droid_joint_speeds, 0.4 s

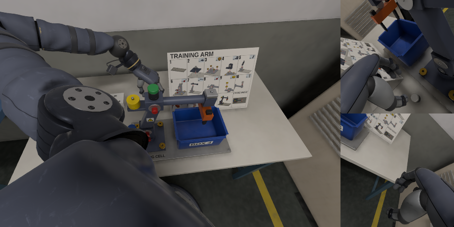R joints 83 85 -83 126 93 -53 -5, 431 -280 243, 0 0 -100, 71 71 0, 41, tips 15 18 124, 23 75 125, 6 75 126, -10 40 66, -21 39 60. L joints 53 108 -80 115 132 -48 -70, 311 416 160, -9 -7 -99, -57 82 0, 45, tips 15 -17 124, 24 -77 126, 6 -77 126, -10 -40 66, -21 -39 59. Torso joints 701. Base. Head 48 56. Camera 98 52 640, 37 41 -83, 74 -67 0

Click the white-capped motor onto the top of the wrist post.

[0.00, 0.00, 0.00, 0.00, 0.00, 0.00, 0.00, 0.57, 0.000, 0.000, 0.000, 0.000, 0.000, 0.000, 0.000, 0.000, 0.000, 0.000, 0.000, 0.000, 0.000, 0.000, 0.000, -0.07, -0.23, -0.46, -0.17, 0.06, 0.59, -0.52, 0.53, 0.000, 0.000, 0.000, 0.000, 0.000, 0.000, 0.000, 0.000, 0.000, 0.000, 0.000, 0.000, 0.000, 0.000, 0.000, 0.000, 0.000, 0.000, 0.000, 0.00, 0.00]
